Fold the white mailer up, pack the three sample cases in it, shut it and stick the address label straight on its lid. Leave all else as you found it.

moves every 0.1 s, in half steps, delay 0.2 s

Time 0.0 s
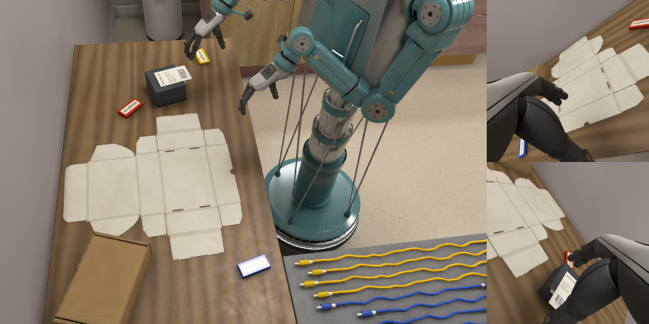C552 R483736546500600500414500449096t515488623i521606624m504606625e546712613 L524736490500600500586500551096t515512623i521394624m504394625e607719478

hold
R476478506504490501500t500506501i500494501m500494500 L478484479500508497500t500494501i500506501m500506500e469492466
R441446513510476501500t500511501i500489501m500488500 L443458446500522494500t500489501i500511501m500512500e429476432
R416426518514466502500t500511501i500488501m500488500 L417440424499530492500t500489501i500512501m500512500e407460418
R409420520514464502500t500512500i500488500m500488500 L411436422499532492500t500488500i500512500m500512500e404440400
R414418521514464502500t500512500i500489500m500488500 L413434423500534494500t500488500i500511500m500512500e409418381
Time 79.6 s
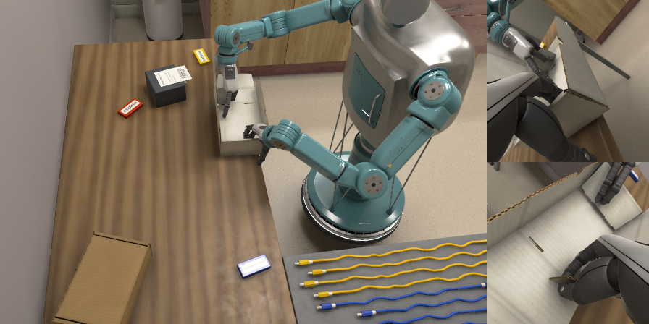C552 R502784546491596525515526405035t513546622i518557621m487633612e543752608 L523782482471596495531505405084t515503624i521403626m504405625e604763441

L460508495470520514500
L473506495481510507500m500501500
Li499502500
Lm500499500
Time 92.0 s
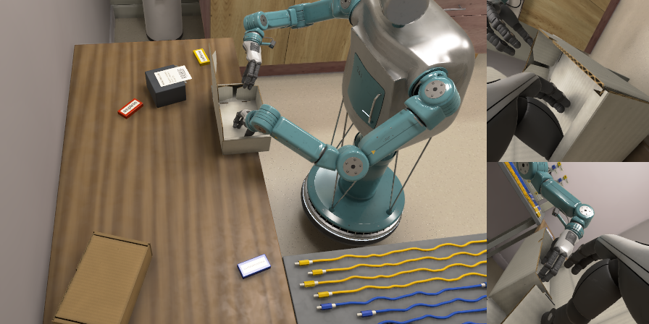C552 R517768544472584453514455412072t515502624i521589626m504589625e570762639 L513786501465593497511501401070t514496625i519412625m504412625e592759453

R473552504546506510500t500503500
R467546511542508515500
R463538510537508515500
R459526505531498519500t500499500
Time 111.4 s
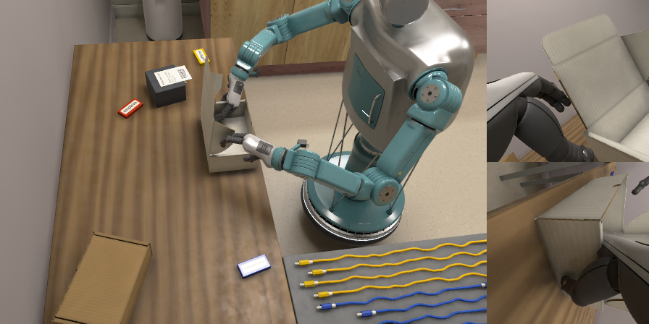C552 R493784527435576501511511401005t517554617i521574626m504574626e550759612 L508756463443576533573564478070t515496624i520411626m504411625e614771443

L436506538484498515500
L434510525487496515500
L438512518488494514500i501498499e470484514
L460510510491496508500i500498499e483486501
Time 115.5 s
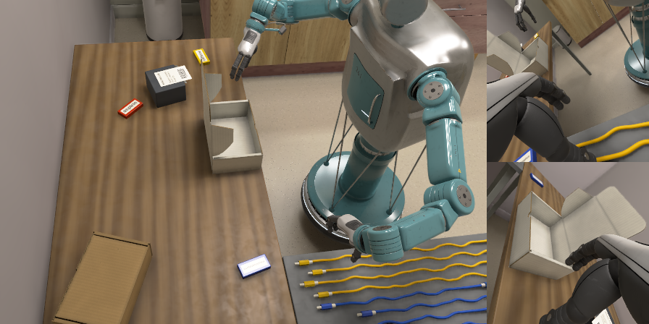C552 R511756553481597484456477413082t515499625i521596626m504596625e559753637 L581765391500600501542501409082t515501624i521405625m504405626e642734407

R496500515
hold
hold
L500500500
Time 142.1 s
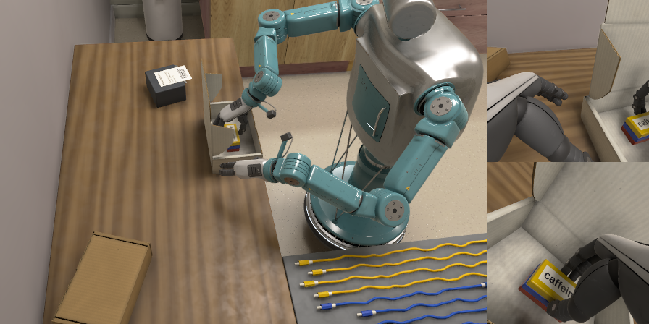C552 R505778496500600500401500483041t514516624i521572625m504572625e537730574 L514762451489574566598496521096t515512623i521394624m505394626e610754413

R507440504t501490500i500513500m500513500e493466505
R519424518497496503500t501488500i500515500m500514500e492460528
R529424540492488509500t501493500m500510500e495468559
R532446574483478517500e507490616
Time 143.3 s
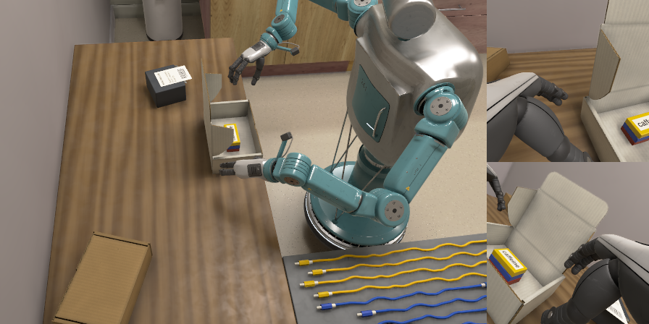C552 R514756537472587459425454452070t515504625i521589625m504589625e562723636 L514762451489574566598496521096t515512623i521394624m505394626e610754413

hold
R498500499499498502500
R498500499
hold
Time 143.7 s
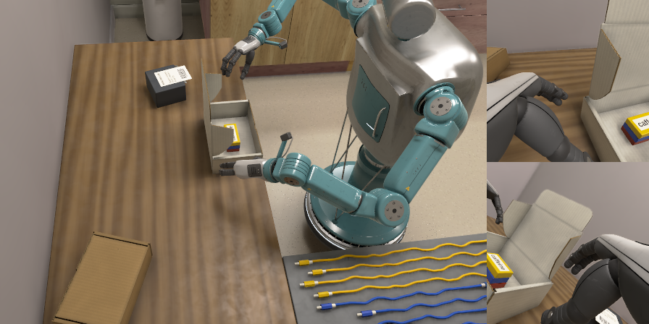C552 R507756543469579447438441448070t515504625i521589625m504589625e572721643 L514762451489574566598496521096t515512623i521394624m505394626e610754413

hold
L494512535
L487524568
L486526569
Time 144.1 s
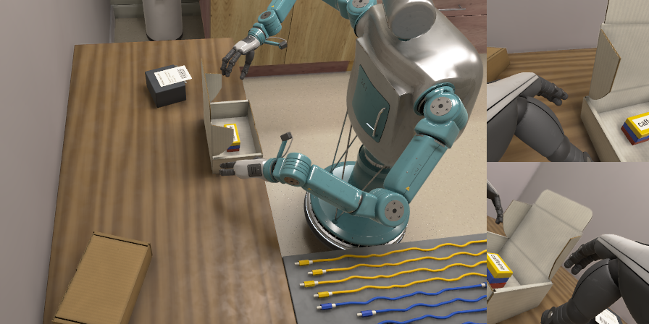C552 R507756543469579447438441448070t515504625i521589625m504589625e571721643 L514763452489574566598496522096t515512623i521394624m505394626e610754413

L490522549
L496520526
R497500497 L501522508
R479502488494506500500 L500522500
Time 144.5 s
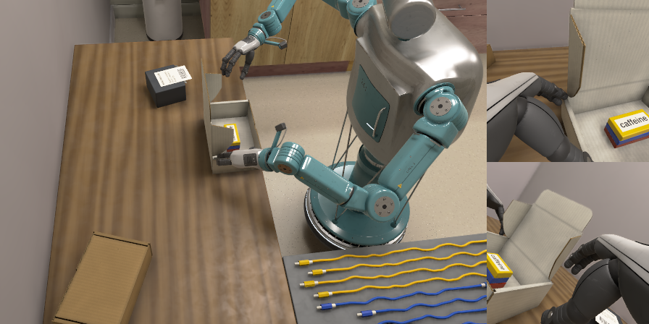C552 R507756543469579447438441448070t515504625i521589625m504589625e571721643 L511768465489574566598496521096t515512623i521394624m505394626e606758419

R458502478489512501500 L500522500m499499499
R447504473486514501500 L500530500
R448504474486514501500 L502536501t497498501
R467504483492510501500 L500536503
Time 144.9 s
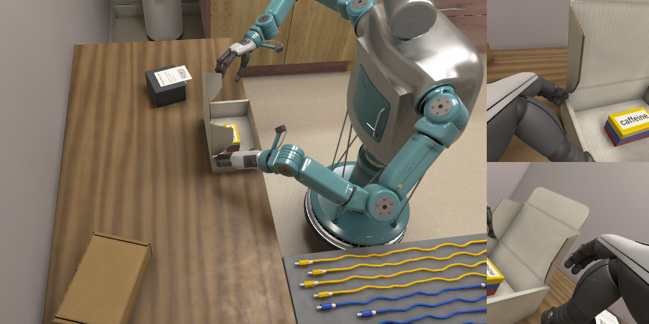C552 R501756539466576445435438455070t515504625i521589625m504589625e568725640 L511770465488574567598497521096t518514622i523395624m504394625e607759420

R487502494 Lt492497501i496499500
Lt490496501i495499500
Lt489495501i494499500
Lt487495500i494499499
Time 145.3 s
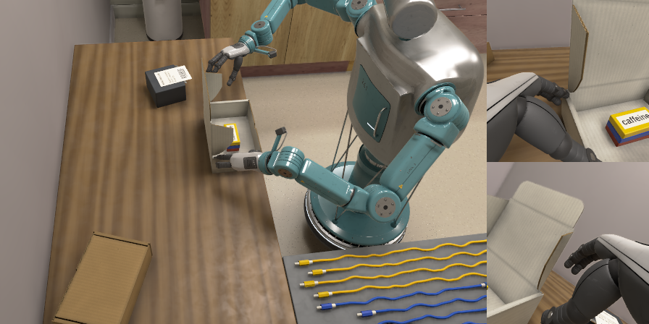C552 R495757536462573443433436462070t515504625i521589625m504589625e564730636 L511771464487573567598498521096t522515622i525395624m504393625e608760420

Lt486495501i493500500
R496502499 Lt486494500
R494502498 Lt485493501
Lt485492501i494500500
Lt484492501
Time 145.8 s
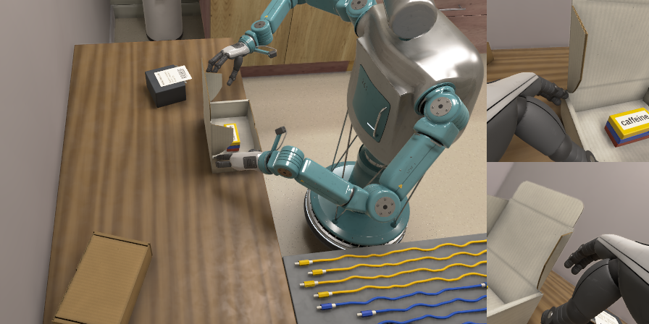C552 R495757537462573443434436462070t515504625i521589625m504589625e564730636 L511770465487573567598497521096t520515622i522394624m504393625e607760420

Lt484492500
Lt484491500
R506502484504498501500 Lt483491500
R526500457513496506500 Lt483490500
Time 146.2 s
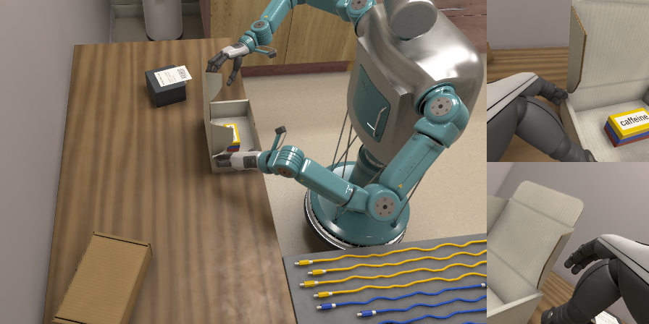C552 R495757536462573443434436462070t515504625i521589625m504589625e564730636 L511770465487573567598497522096t519514622i521394624m504393625e607760420

R526500435520496514500e463502466 Li495501500
R504498424520498520500 Lt482489500
R478498427516500521500 Lt482488500
R459504437512502520500
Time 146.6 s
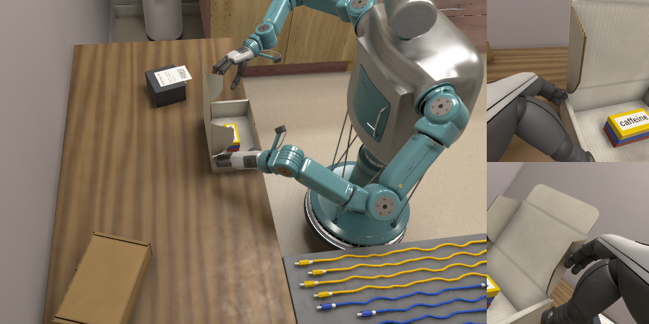C552 R499756527458576450439435454070t515504625i521589625m504589625e557732629 L511770465487573567597497522096t517514622i521394624m504393625e607760420

R449508449509504518500 Lt484489500
R445510456507506519500 Lt486490500
R456510468505506515500 Lt488491501
R476508485m500503500 Li497502501
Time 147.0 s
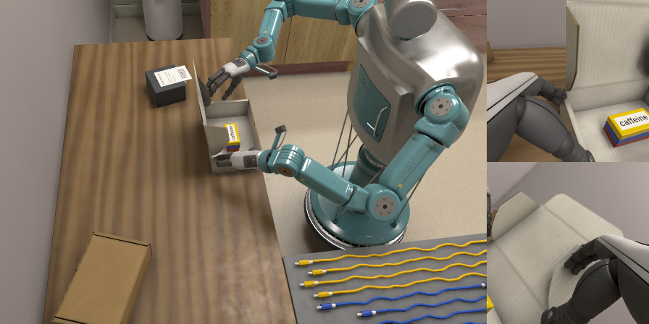C552 R492756516447573456447432450069t515504625i521589625m504588625e550736619 L511770465487573567597497522096t517514622i520393624m504393625e607760420

Rm500504500 Lt490492501i497503501
Rm500505500 Lt489493500i497504501
R511500512502496494500 Lt490494500
R537494537508488488500m500505501 Lt490494500i497505501
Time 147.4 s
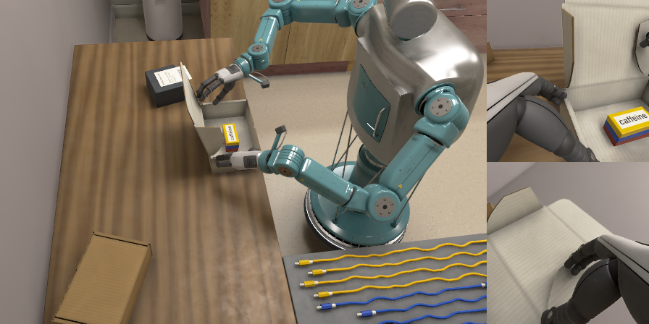C552 R486757512441570460451429449069t515504625i521589625m504587625e548739614 L511770465487573567597497522096t519513623i521392623m504393625e607760420

R550492553509484484500m500504501 Lt491494501i496505502
R546494557508484481500e531438566 Lt492494501i496506502
R530496557507486482500m499500500
R513500556506488484500m500498500 Li496506502
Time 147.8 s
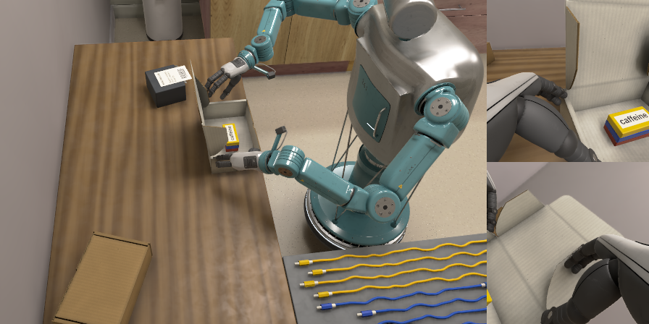C552 R495756520451576458450436442071t515504625i521589625m504592626e553729625 L511770465486573567597498522096t521513622i522392623m504393625e607760420

R497500553506490484500m500497500 Li496506502
R484494550504490485500 L503532503497502495500t492494501
R478478544507504485500 Li495506502
R479456537511526483500
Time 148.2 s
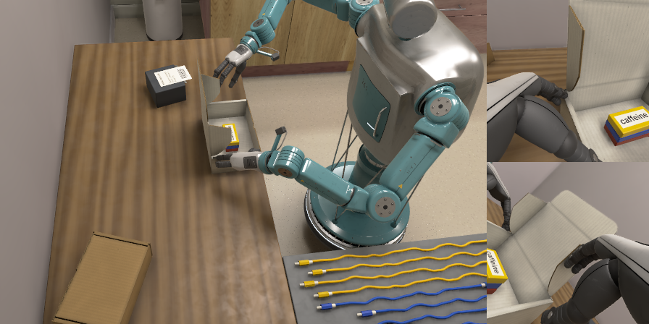C552 R498755530462582458448443436071t515504625i521589625m504591626e558722632 L511770465487573567598498522096t522514622i522393624m504393625e608760420

R488458527512530486500 Lt492494501i495507502
R494480513508518494500 Lt493494500
Lt494495500i495508502
Lt492494500
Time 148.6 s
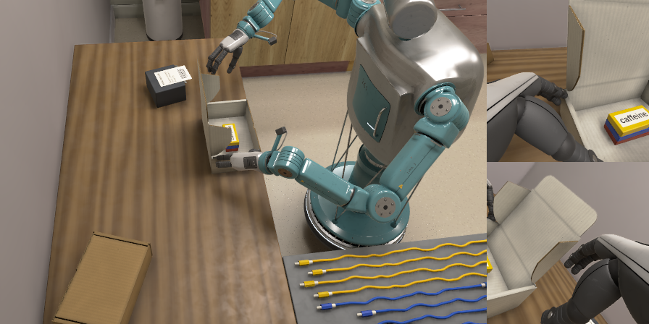C552 R495747539466589469434454440070t515504625i521589625m504589626e559714634 L511770464487573567598498521096t522513622i522393624m504393625e607760420

Li495509502
Lt490494501i495509503
Lt489494501i495510503
hold
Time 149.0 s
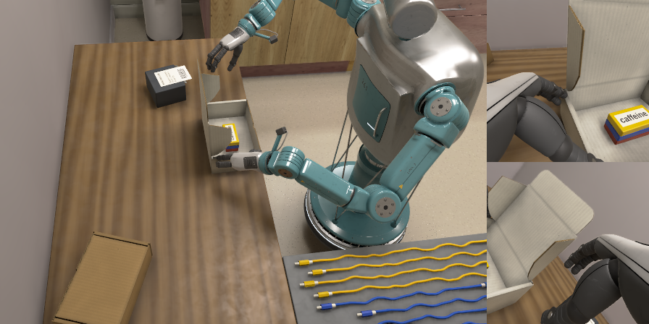C552 R495747540466589470434455441070t515504625i521589625m504589626e559714634 L511770464487573567598498521096t522513621i522392623m504393625e608760420

Li495511503
Lt489494501
hold
L502534504t488493501
hold
Li495511503
Lt488493501
Lt487493501
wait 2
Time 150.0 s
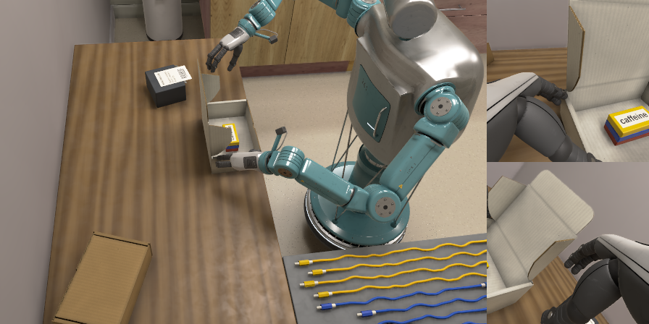C552 R495747540466589470434455441070t515504625i521589625m504589626e559714634 L511770465487573567598498522096t521514622i521394624m504393625e608760420

hold
Lt487492500
hold
Lt486493500i496510502
hold
Li497510503
hold
Li497508502
hold
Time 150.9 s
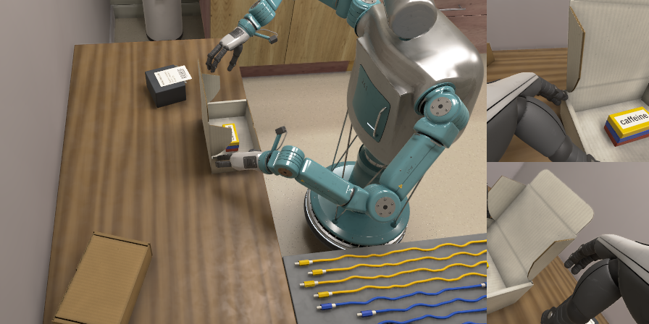C552 R495747540466589470434455441070t515504625i521589625m504589626e559714634 L511770465486573567598498522096t521514621i521396625m504393625e607760420

hold
Li497508502
hold
Lt486492501i497507502
hold
hold
Li497506502
hold
hold
Lt485493500
Lt485493500i496507502
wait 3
Lt485493500
hold
hold
Li497508502
hold
hold
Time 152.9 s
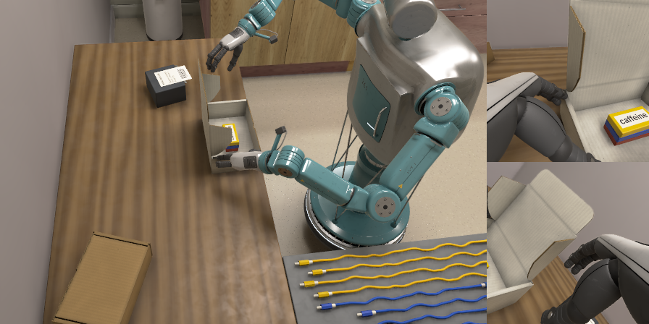C552 R495747540466589470434455441070t515504625i521589625m504589626e559714634 L511770465487573567598497522096t520513622i521394624m504393625e607760420

Lt484493500
hold
Li497509503
hold
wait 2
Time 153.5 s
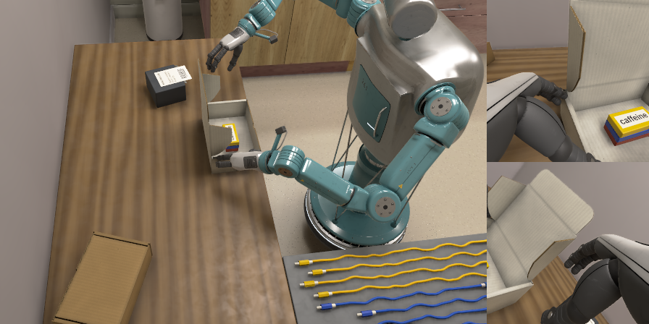C552 R495747540466589470434455441070t515504625i521589625m504589626e559714634 L511770465487573567597497522096t520513622i521394624m504393625e607760420

hold
Li497509502
Re500510500
Re502522501
Re502528501 Li497510503
Re500530497
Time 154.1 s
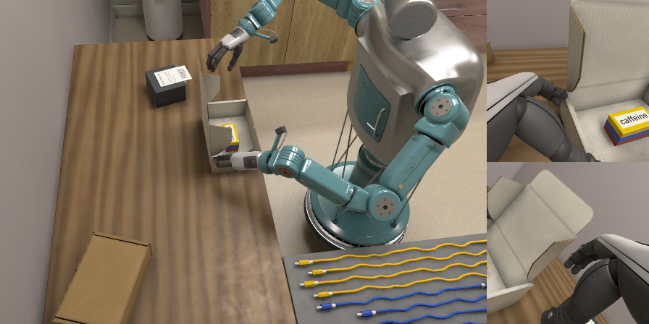C552 R495747540466589470434455441070t515504625i521589625m504589626e559716634 L511770465487573567597497522096t520513622i521394624m504393625e608760420

Re500530497
Re501526498
R497504497e501530496 Lt483493500
Re501532496
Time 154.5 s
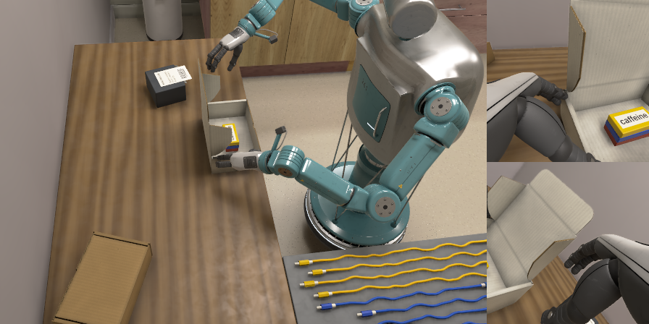C552 R495747540466589470434455441070t515504625i521589625m504589626e560722634 L511770465487573567597497522096t520513622i521394624m504393625e607760420

Re503534497
Lt483492500
hold
hold
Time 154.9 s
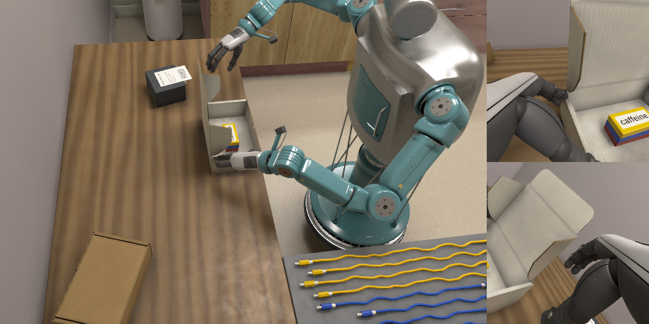C552 R495748540466589470434455441070t515504625i521589625m504589626e560728633 L511770465487573567597497522096t520513622i521395624m504393625e607760420

Rt497489500i500490500m500490500
Rt497483498
Rt496476494
Rt497476490 Li497508502
Rt498481491
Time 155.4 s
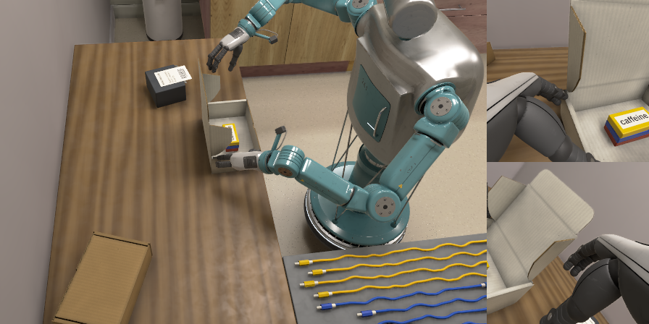C552 R495747540466589470434454441074t513491624i521581625m504581626e560728633 L511770465487573567597497523096t520513622i521395624m504393625e607760420

hold
hold
hold
hold
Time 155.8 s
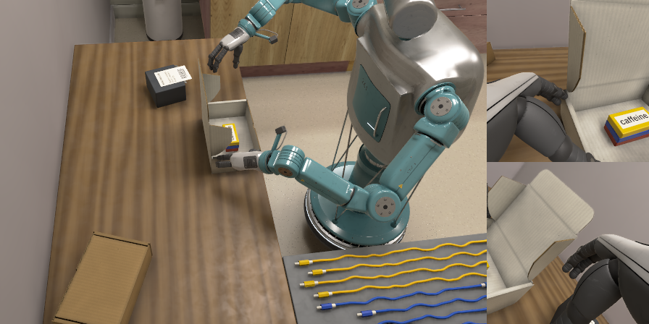C552 R495747540466589470434454441092t511472616i521579625m504580626e560728633 L511770465487573567597497523096t520513622i521394624m504393625e607760420

R461474493493520496500
R426444485484538494500
R413432482481546494500
R413432482481548494500
R413432482481548494500
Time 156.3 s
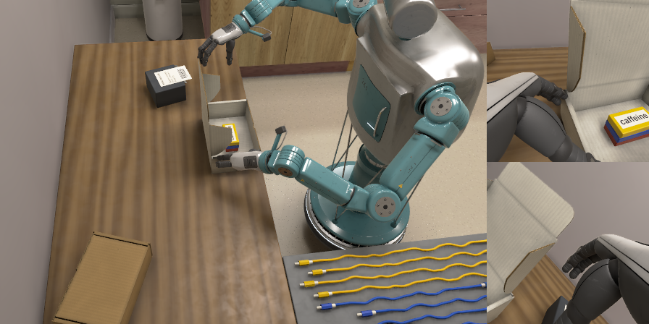C552 R486739538463588470423452457092t511472615i521579625m504580626e555729628 L511770465487573567597497522096t520513622i521394624m504393625e607760420

R413434479483546496500
R413440466487536497500
R418448449491524495500 Li497509503
R427460428497512495500
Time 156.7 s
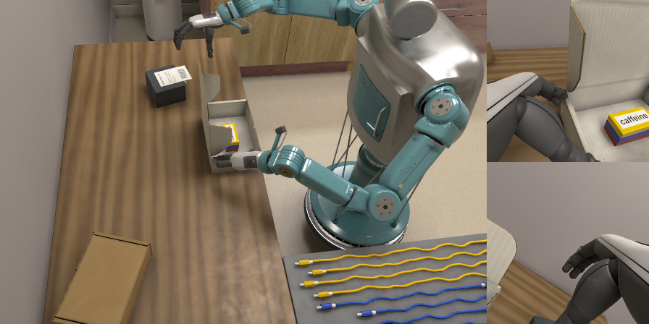C552 R465723533456585472412453494092t511472615i521579625m504580626e541727604 L511770465487573567597497522096t520513622i521394624m504393625e607760420

R443470410501504496500
R476484396501500496500
R506496385e497472408
R524504382501500498500
